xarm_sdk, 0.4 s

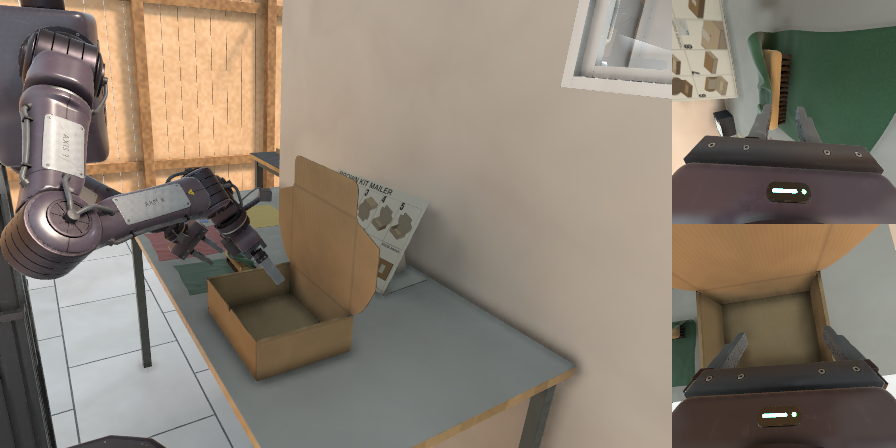R 415 -227 1005, 56 0 -83, 0 -100 0, 110. L 402 183 863, 75 0 -66, -66 0 -75, 35. Base. Camera 73 -1120 1461, 46 82 -34, 88 -47 6
right.set_servo_cartesian([415.3, -226.8, 1005.3, -179.9, -34.2, -0.2])
right.set_gripper_position(850)
left.set_servo_cartesian([402.0, 182.7, 862.8, -131.0, 0.0, -89.8])
left.set_gripper_position(269)
base.move(0.0, 0.0, 0.0)

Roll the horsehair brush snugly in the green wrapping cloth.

right.set_servo_cartesian([415.3, -226.8, 1005.4, -179.9, -34.2, -0.2])
left.set_servo_cartesian([399.3, 183.4, 880.9, -141.8, 0.3, -89.4])
left.set_gripper_position(354)
